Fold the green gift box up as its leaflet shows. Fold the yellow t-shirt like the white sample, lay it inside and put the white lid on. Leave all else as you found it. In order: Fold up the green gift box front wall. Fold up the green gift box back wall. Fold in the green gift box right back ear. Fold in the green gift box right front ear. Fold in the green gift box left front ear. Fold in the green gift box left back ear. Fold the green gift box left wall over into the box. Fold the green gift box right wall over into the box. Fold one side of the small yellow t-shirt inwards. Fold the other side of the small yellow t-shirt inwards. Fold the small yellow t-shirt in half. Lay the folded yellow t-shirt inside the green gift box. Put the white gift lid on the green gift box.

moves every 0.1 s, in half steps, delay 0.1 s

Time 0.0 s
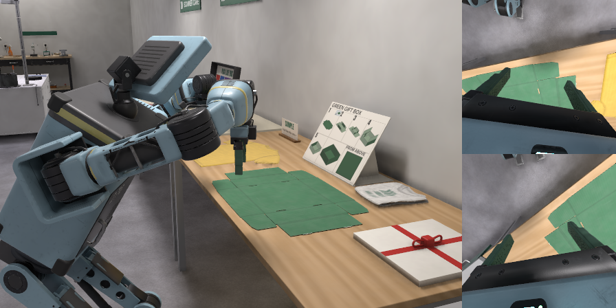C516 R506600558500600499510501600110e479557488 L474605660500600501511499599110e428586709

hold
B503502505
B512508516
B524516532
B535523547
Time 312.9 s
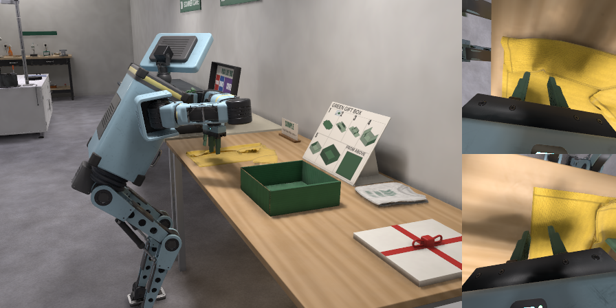C516 R481639738500600500431500573036e506578667 L471640776486599496592514536036e460597854

R584498479500470500500e481506456 L505506449508500480500
R587500487499468498500e489508476 L503508444504500488500
R588500491499468498500e494502489 L501508440502500495500
R589502493499470498500e497502492 L500510438
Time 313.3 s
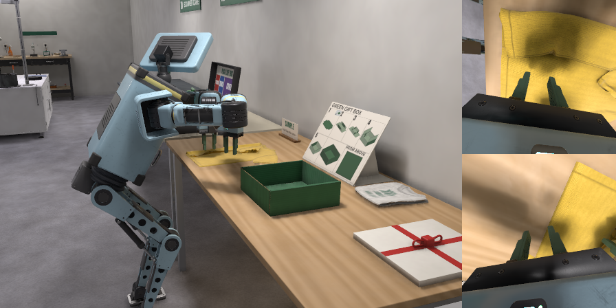C516 R500639733499600500416499555036e502579657 L472641764499600500593501537036e466594843

R589504499499470498500e502502506 L501512434e513506465
R586506507499470498500 L500510432e512504436
R583510518501470497500 L500510430e512504427
R579518524500472500500 L498514430e509506433
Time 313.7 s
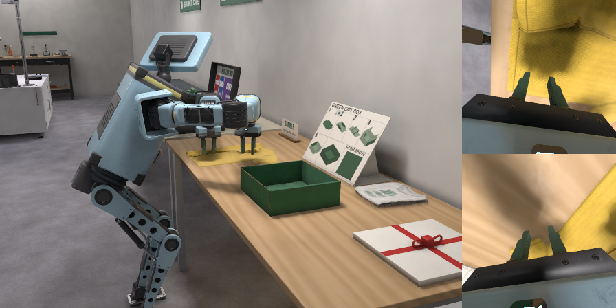C516 R519640734499600500406500535036e502579658 L471643749499600500593501537036e469594828

R574518528499476498500 L500510436499500498500
R564518530501478497500 L499508445
R550514524501482497500 L499506458
R534510517499488498500e508500527 L502504470e497516469
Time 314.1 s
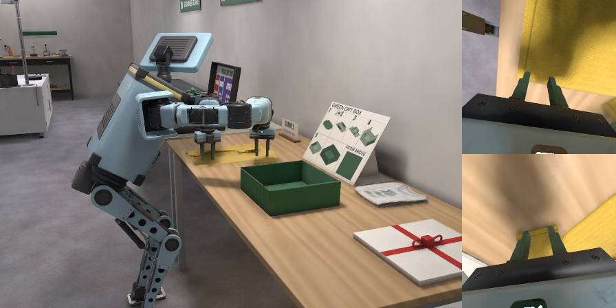C516 R534644739499600500401499517036e506582667 L471646736499600501593500537036e471595814

R519504510e504494516 L500502483
hold
R501502502502500499500
hold
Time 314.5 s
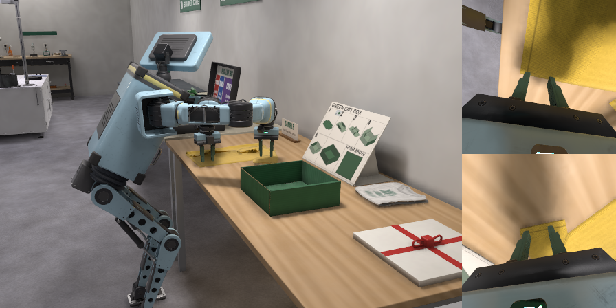C516 R538645741500600500401500513036e507582671 L471646733500600500593500537036e470596810

hold
hold
hold
R498508501500500500496 L500500500500500500496
R496516501500502500500
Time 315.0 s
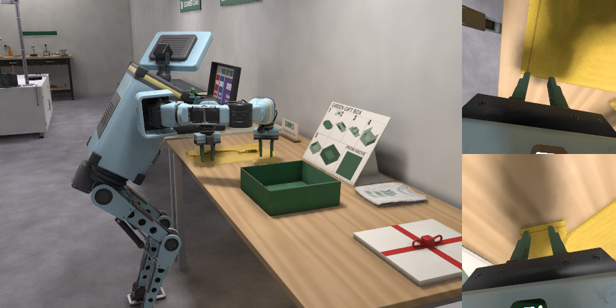C516 R538645741500600500401500513036e507582670 L471646733500600500593500537034e470596810

R496514501
hold
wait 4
L500502500
R500504500 L500504500
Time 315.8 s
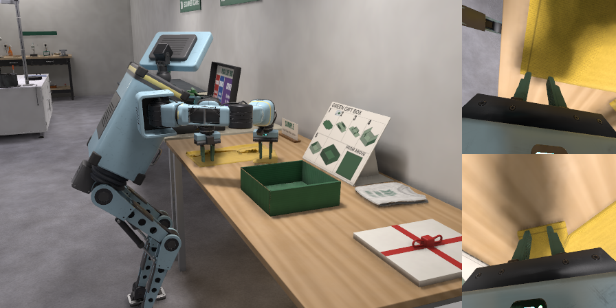C516 R537647741500600500401500514032e507583671 L471646733500600500593500537032e470596810

R500508500 L500506500
R500510500 L500506500
R500508500 L500506500
R500508500 L500506500
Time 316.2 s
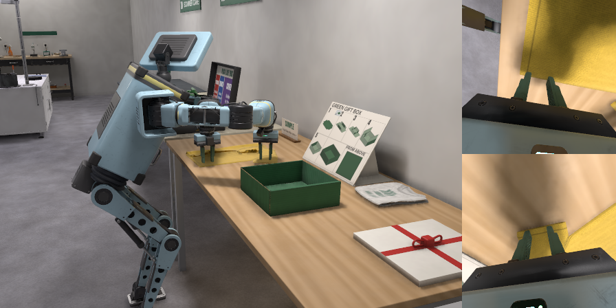C516 R537648741500600500401500514032e507584671 L471647733500600500593500537032e470597810

R500506500 L500506500
hold
hold
hold
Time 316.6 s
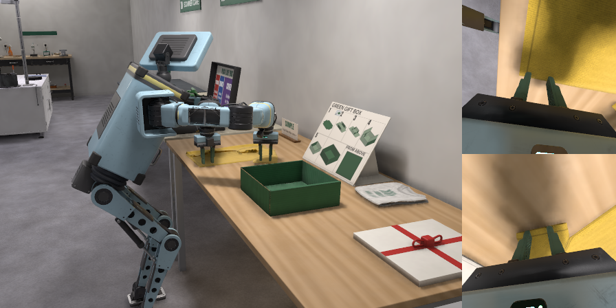C516 R537650741500600500401500514032e507584671 L471648733500600500593500537032e470598810

R498502501 L499500498497500499500
R498504501 L499502496
R498504501 L497506497495500498500
R498504501 L496506495493500498500
R498506501 L496506495493500498500
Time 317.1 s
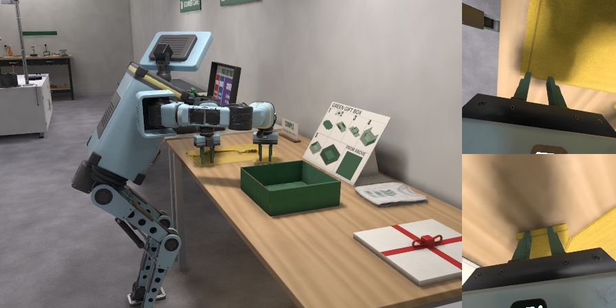C516 R537650741500600500401500514032e507585671 L470649732501600497593500537032e470599811

R498506501498502501500 L498506494492500496500
R496506501 L496506495492500496500
L497504497
R498502501 L499504496496500500500
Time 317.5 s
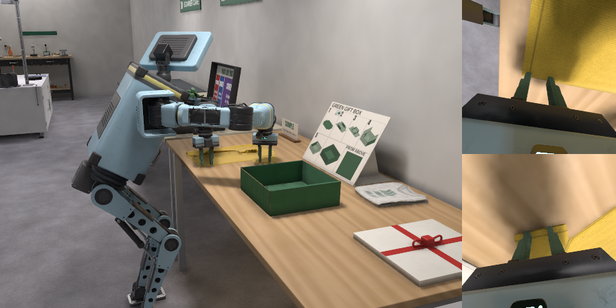C516 R536652741500600499401500515032e508585671 L470650731503600492593500537032e469600813

R499502498 L499504496
hold
hold
hold
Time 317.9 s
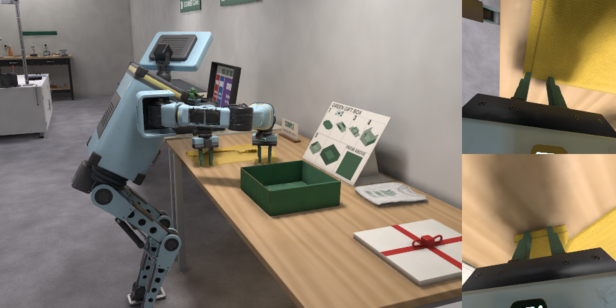C516 R536652741500600499401500515032e508586671 L470651731503599490593501537032e469601813

R500502500
R500506500 L500502500
R500508500 L500506500
R500508500 L500508500
R500510500
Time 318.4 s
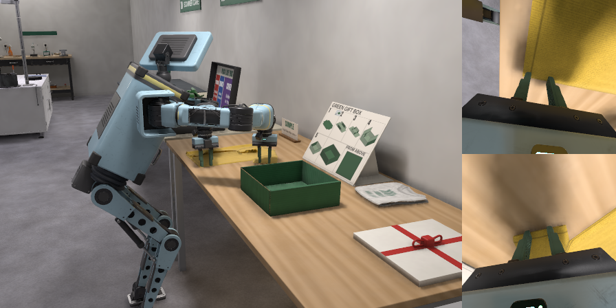C516 R536653741500600499401500515032e508586671 L470651731503599490593501537032e469601813

hold
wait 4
R500510500500500500494 L499508498500500500494
L502506499
R500508500500500500496 L504506500498500501495
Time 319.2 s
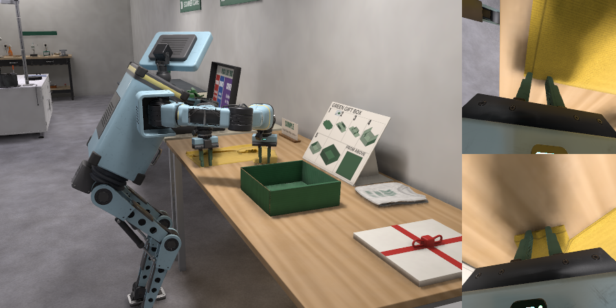C516 R536653741500600499401500515026e508586671 L469651731504599490593500537026e469601813

L507506502
R500508500501500502496 L505506502500500500497
L508506504
R499510498500500500495 L508508504500500500495
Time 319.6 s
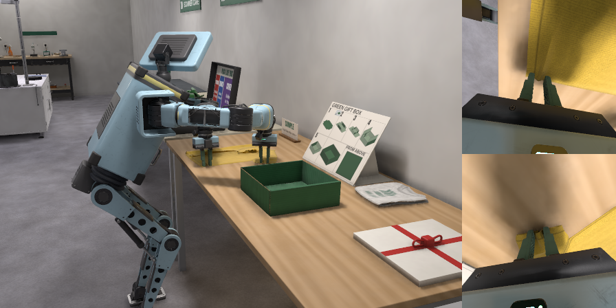C516 R536653742500600500401500515019e508586671 L470651731504599490593500537019e469601814

hold
R499508498500500500496 L505506502500500500496
L508506504
R499510498499500503497 L508508504500500500497
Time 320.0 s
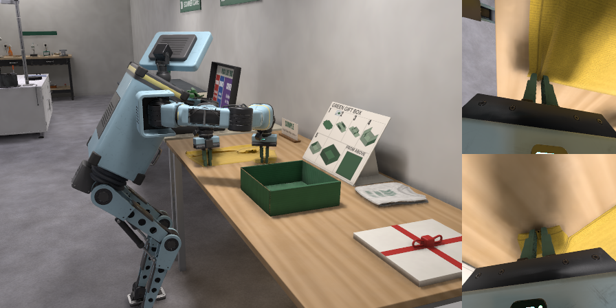C516 R536653742501600500401501515011e507586671 L471651731504599490593501537011e469601814

L508508504
R500510500500500500495 L508506504500500500495
L508506504
L505508502
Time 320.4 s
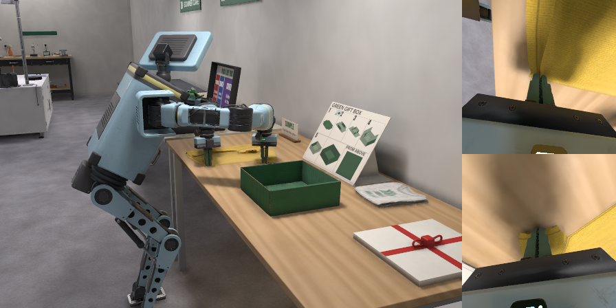C516 R536653742501600500401501515003e508586671 L472651732504599489593501536003e469601815

L505508502
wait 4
R500494500498496501500 L503500503
R500476500496492500500 L503490503497500499500
R498456507495488498500 L501480504493500498500
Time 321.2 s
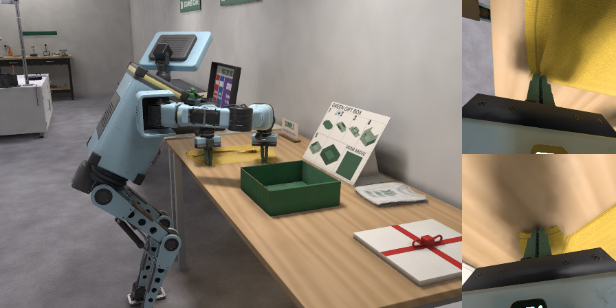C516 R536652741500600499401500514003e508586671 L472651732504599489593501537003e469601815

R495442515495484498500 L496472508493500498500
R491438522495482498500 L493468511492500496500
R491440527494482496500 L494470513492500496500
R488446532492482496500e506462538 L494472517493500498500
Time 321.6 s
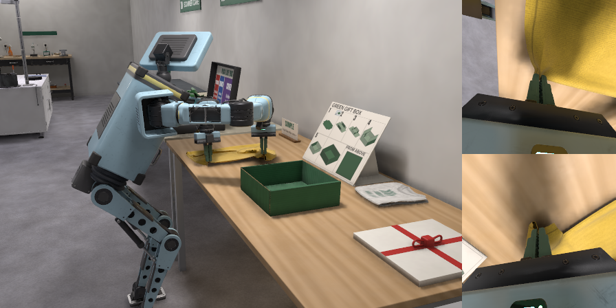C516 R535641744502600496400503503003e508581674 L472645733506599484593501537003e469600819

R485448540495482498500 L491474521491500499500
R483452547495482498500 L489478523491500499500
R480460550494482496500 L489480523493500498500
R480464554494482496500 L489482528492500496500
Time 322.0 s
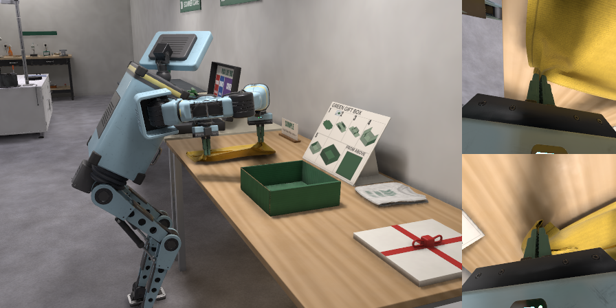C516 R532628754506599491401505487003e510572686 L470639738507597477593502537003e468599828

R478470557495482498500 L488484530492500496500
R475476560495482498500 L486488531493500498500
R476482562494484496500e495482568 L486490531493500498500
R476490562494484496500e492482565 L488494530491500499500
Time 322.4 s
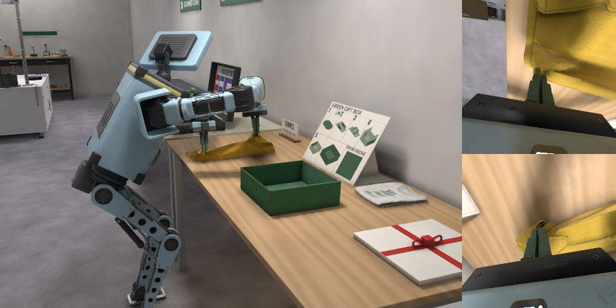C516 R527622767510599488404507474003e509569700 L467636745510595472593501537003e466600837

R475498560494482496500 L488498530491500499500
R477506560494482496500 L487502528493500498500
R478514557495482498500 L487506528492500496500
R480520554495482498500 L488510526492500496500
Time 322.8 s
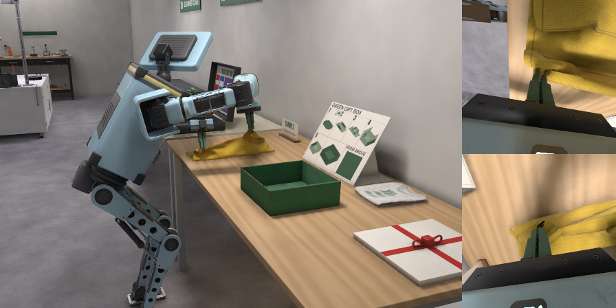C516 R522622781514598485408508461003e507568714 L465635752511593466593502537003e462603847

R481526552496482495500 L488512526493500498500
R482532549496482495500 L489516523493500498500
R483538547495482498500 L491518521490500497500
R486544542495482498500e483514547 L491520521490500497500
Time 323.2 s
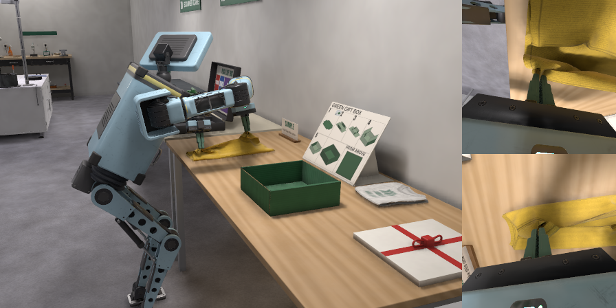C516 R518627791519597484414508450003e505571723 L463638757513591461593502537003e458606853

R487546535494482496500e484514542 L492522518493500498500
R490548529496482495500 L493524515493500498500
R492552524496484495500 L495524510492500496500
R495550517495484498500 L496522508492500496500
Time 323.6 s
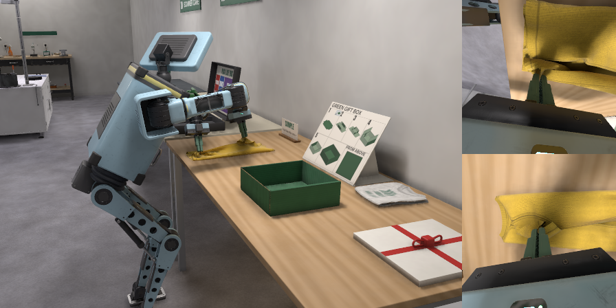C516 R515638799524596482422508437003e501577734 L461643761515588455593503537003e450613862

R496544512495486498500 L496522506493500498500
R498536507497490497500 L497518503
R499526503499492498500 L501512502497500499500
L500506500497500499500
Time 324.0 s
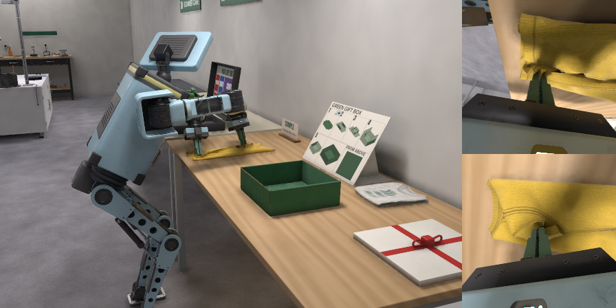C516 R514647802527594481429507430003e500581736 L460647762517586451593503536003e446616865

R502504499500498500500
hold
hold
hold
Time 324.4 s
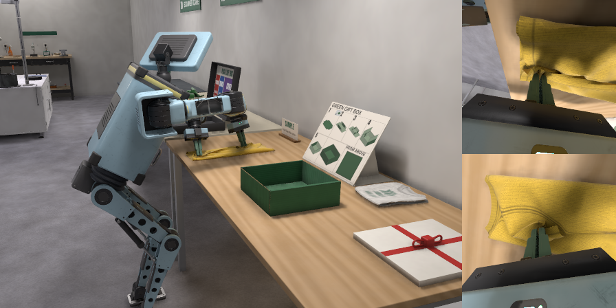C516 R515648802528594482430507429003e500581736 L460648762517585450593503537003e446616865

hold
R502488489498502501500 L502494495e507490495
R509474478499506503500 L505486490
R513460465501510502500 L506480483
R514452458501512502500 L508476480
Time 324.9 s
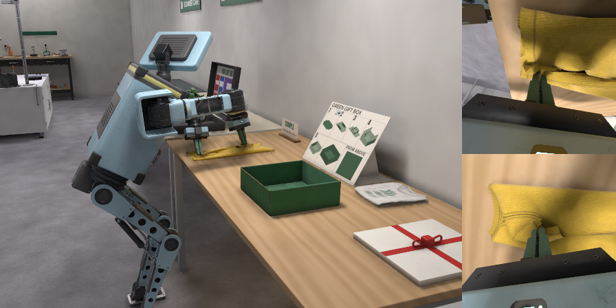C516 R516644798526595481427506431003e501579734 L461646761517585450593503536003e447615864

R516448456501512504500 L509472479
R516448456501512504500e515466454 L508472480
R516448456501514502500e513466459 L507472478
R517448455499514503500 L507470478
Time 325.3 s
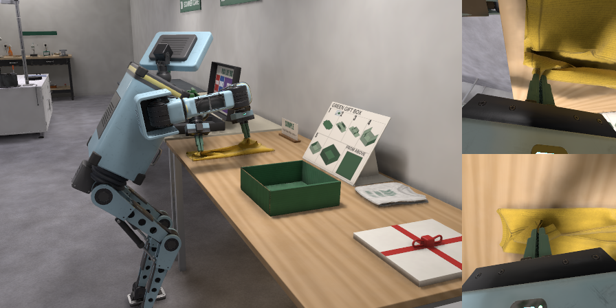C516 R519633789523595480421506439003e505573724 L462640756517585450593503537003e452612859

R517448455501512504500 L508472480
R516450456501512504500 L508474480
R513452459501512502500 L508474480
R513456465501510502500 L506476483
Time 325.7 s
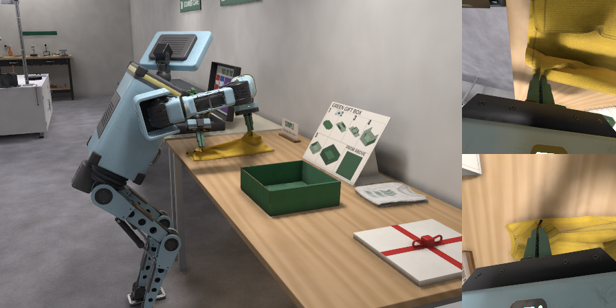C516 R523622779519596479415505447003e507567715 L464634751517585450593503536003e457608854

R511466472499508503500e499480475 L504482488
R509480478499506503500e499486481 L505490490
R507502478e503500480 L506502487
R510520475e505506475 L506514483
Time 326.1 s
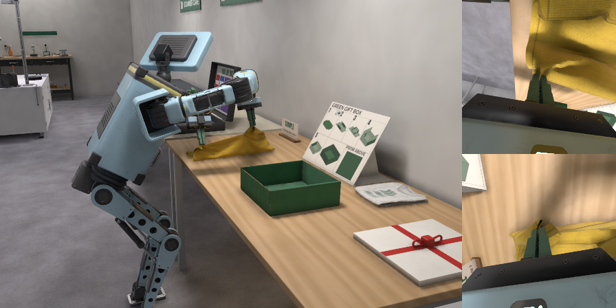C516 R525616773516596478413503451003e507564709 L465630749517585450593503536003e460606850

R513530472 L508522480
R513530472 L508522480
R511530472 L508522482
R510530475 L507520485
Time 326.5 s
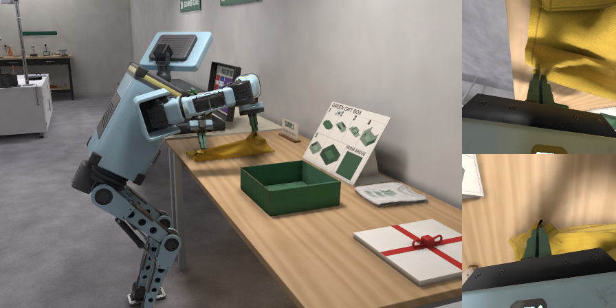C516 R527622767516596478413503451003e509566703 L467635744517585450593503536003e461608847

R504526492500498500500 L504512492
R495522515498496501500 L497506503
R488526532494492500500 L492506514
R485532540494488500500 L492506518
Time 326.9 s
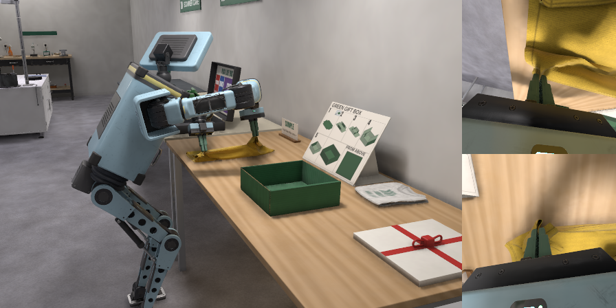C516 R527627767516596477414502449003e509569702 L467637743517585450593503536003e461610845

R483534540496488500500 L494506519
R485534540494488502500 L494506517
R486534542494488502500 L492506518
R484534542494488500500e488514549 L494506517
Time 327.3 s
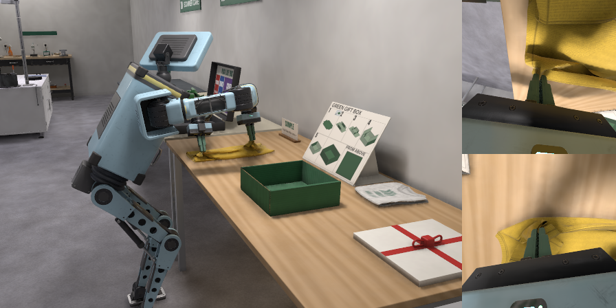C516 R524635776517595474419499442003e509573712 L465639747517585450593503536003e459611849

R483536540496488500500e487512552 L494506517
R485534540496488501500 L492506518
R486532537494488502500 L493506515
R487528535496490501500 L494504513
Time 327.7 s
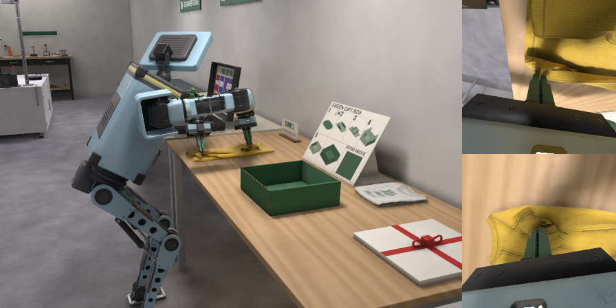C516 R520643786519594471425495434003e505578726 L464640752517585450593503536003e456612854

R491520527497492499500 L495504510
R494514517497494499500 L496504508
R496508508
R499504503
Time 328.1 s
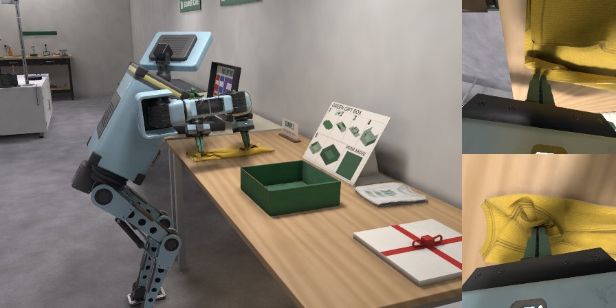C516 R519647790521593470428494431003e503580731 L463641753517585450593503537003e454613856

hold
hold
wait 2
Re502518495
Re504536492
